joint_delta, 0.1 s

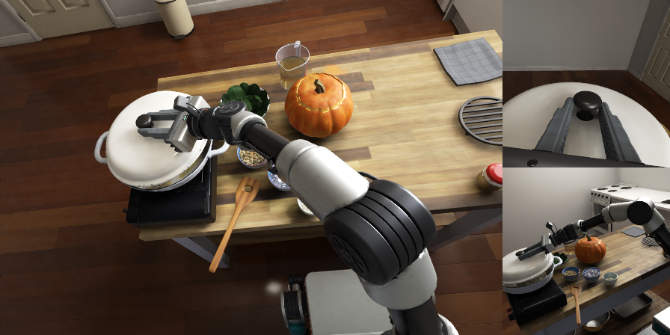R joints -29 36 5 80 92 32 71, 597 547 248, 35 88 -32, 93 -37 1, 39. Torso joints 152. Camera 144 230 819, 46 9 -88, -6 -99 -13

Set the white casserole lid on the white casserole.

R508497508508529506471491
